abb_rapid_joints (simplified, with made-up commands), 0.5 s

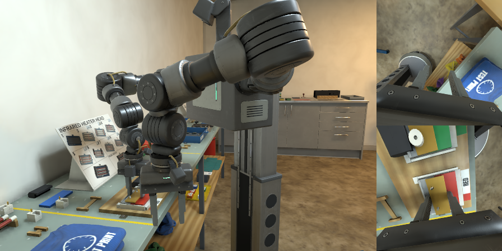R joints 87 0 -113 101 -68 -7 140, 420 -15 51, 0 1 -100, -76 65 1, 39. L joints 105 51 -120 118 -70 0 45, 443 356 146, 0 0 -100, 94 -34 0, 48. Torso joints 834. Base. Camera 641 867 461, -44 -88 -18, -89 45 -2
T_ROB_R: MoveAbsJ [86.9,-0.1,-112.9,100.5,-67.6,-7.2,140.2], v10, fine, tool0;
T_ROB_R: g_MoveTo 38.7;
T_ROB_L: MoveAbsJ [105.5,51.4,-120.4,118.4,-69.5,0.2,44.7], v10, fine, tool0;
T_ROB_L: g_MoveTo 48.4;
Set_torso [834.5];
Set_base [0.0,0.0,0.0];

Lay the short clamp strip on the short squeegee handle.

T_ROB_R: MoveAbsJ [86.4,-0.1,-113.1,100.0,-67.4,-7.5,139.8], v10, fine, tool0;
T_ROB_R: g_MoveTo 28.8;
T_ROB_L: MoveAbsJ [105.5,51.4,-120.4,118.3,-69.5,0.2,44.7], v10, fine, tool0;
